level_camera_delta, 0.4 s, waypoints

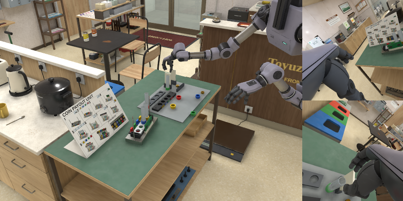R 107 917 1891, 0 100 0, -66 0 75, 40, tips 15 19 124, 23 74 125, 5 74 125, -11 41 65, -27 38 59. L 418 749 1163, -34 94 -4, 92 33 22, 96, tips 15 12 123, 26 -105 124, 5 -106 125, -16 -106 122, -40 -102 103. Base. Camera 1116, -1 53 84, 100 3 0

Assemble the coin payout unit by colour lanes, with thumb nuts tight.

R500559500499500500499t500500500i500500500m500500500r500500499l500500500 L500500500 B500500500
